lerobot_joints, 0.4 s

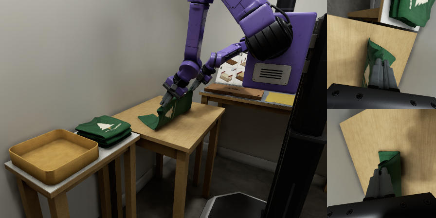R joints 83 64 73 136 -120 -83 19, 448 -191 862, 55 0 -83, -83 0 -55, 4. L joints 143 -6 16 135 20 32 -113, 447 160 863, 55 0 -83, 83 0 55, 4. Torso joints 736. Base. Camera 27 920 1149, 46 -82 -34, -87 -50 4
{"right_j1.pos": 83.1, "right_j2.pos": 64.0, "right_j3.pos": 72.9, "right_j4.pos": 135.9, "right_j5.pos": -119.9, "right_j6.pos": -83.4, "right_j7.pos": 18.9, "right_grip.pos": 4, "left_j1.pos": 142.7, "left_j2.pos": -6.4, "left_j3.pos": 15.8, "left_j4.pos": 134.5, "left_j5.pos": 20.2, "left_j6.pos": 32.4, "left_j7.pos": -112.5, "left_grip.pos": 4, "t1.pos": 736.1, "forward.pos": 0.0, "left.pos": 0.0, "turn_left.pos": 0.0}

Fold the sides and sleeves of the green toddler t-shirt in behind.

{"right_j1.pos": 76.7, "right_j2.pos": 65.6, "right_j3.pos": 69.8, "right_j4.pos": 139.4, "right_j5.pos": -133.8, "right_j6.pos": -83.9, "right_j7.pos": 25.4, "right_grip.pos": 4, "left_j1.pos": 135.7, "left_j2.pos": -7.4, "left_j3.pos": 16.9, "left_j4.pos": 137.9, "left_j5.pos": 11.7, "left_j6.pos": 48.7, "left_j7.pos": -111.7, "left_grip.pos": 4, "t1.pos": 736.9, "forward.pos": 0.0, "left.pos": 0.0, "turn_left.pos": 0.0}
